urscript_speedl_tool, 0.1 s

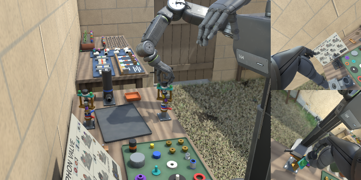R 134 468 1148, 0 100 0, 100 0 4, 29, tips 12 19 104, 20 60 105, 5 60 105, -8 34 55, -18 33 50. L 197 132 593, 0 100 0, 96 0 29, 81, tips 13 10 103, 18 -89 104, 3 -90 105, -11 -90 102, -24 -88 86. Base. Camera 1522, -1 40 91, 100 3 0

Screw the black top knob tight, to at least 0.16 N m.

speedl(in_tool([-0.004, 0.001, -0.001, 0.00, 0.00, 0.00]), a=5) # right
rq_move(168) # right
set_thumb([0.000, 0.011, -0.003]) # right
set_index([0.000, 0.000, 0.000]) # right
set_middle([0.000, -0.020, 0.000]) # right
set_ring([0.000, 0.000, 0.000]) # right
set_little([0.000, 0.000, 0.000]) # right
speedl(in_tool([-0.003, -0.001, 0.001, 0.00, 0.00, 0.00]), a=5) # left
rq_move(0) # left
set_thumb([0.000, 0.000, 0.000]) # left
set_index([0.000, 0.000, 0.000]) # left
set_middle([0.000, 0.000, 0.000]) # left
set_ring([0.000, 0.000, 0.000]) # left
set_little([0.000, 0.000, 0.000]) # left
set_base([0.000, 0.000, 0.00])
